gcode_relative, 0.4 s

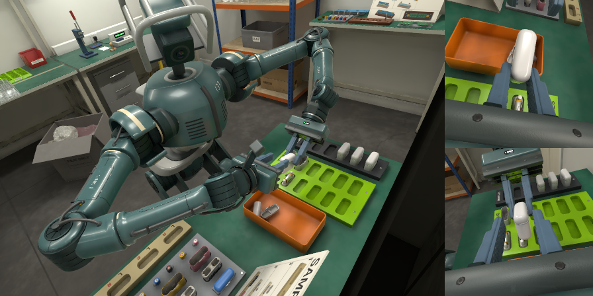R 393 -27 181, 0 94 -34, 100 0 0, 36. L 393 47 129, 0 -84 -54, -100 1 -1, 21. Base. Camera 667 -430 643, -59 50 -63, 73 67 -15

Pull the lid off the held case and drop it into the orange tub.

T1 G91 G1 X0.4 Y40.3 Z-21.3 A0.0 B0.0 C-0.5 S33.3
T2 G91 G1 X0.0 Y0.0 Z0.0 A0.0 B0.0 C0.0 S0.0
